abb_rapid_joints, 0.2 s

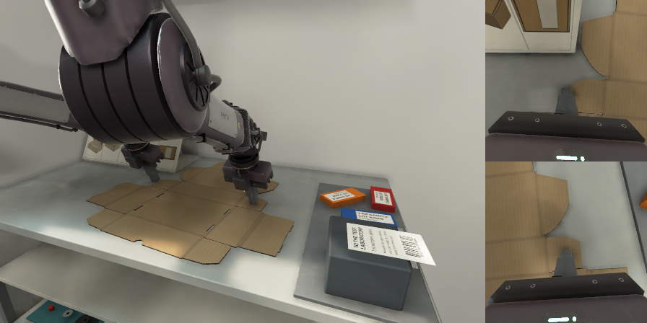R joints 14 4 -19 62 -1 -52 19, 570 -152 797, 38 0 -92, 1 -100 1, 0. L joints 12 5 -14 64 -1 -53 18, 564 186 795, 37 2 -93, 4 -100 0, 0. Torso joints 896. Base. Camera -5 -414 1123, 84 43 -33, 46 -89 0
T_ROB_R: MoveAbsJ [13.9,3.7,-18.5,61.6,-1.0,-52.5,18.9], vmax, fine, tool0;
T_ROB_R: g_MoveTo 0.0;
T_ROB_L: MoveAbsJ [11.8,4.5,-13.8,63.5,-1.4,-52.7,17.6], vmax, fine, tool0;
T_ROB_L: g_MoveTo 0.0;
Set_torso [895.7];
Set_base [0.0,0.0,0.0];

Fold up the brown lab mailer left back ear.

T_ROB_R: MoveAbsJ [14.4,3.4,-18.5,60.1,-1.2,-51.7,18.9], vmax, fine, tool0;
T_ROB_R: g_MoveTo 1.4;
T_ROB_L: MoveAbsJ [12.0,4.1,-13.9,63.4,-1.6,-52.9,17.6], vmax, fine, tool0;
Set_base [0.0,-0.1,0.0];
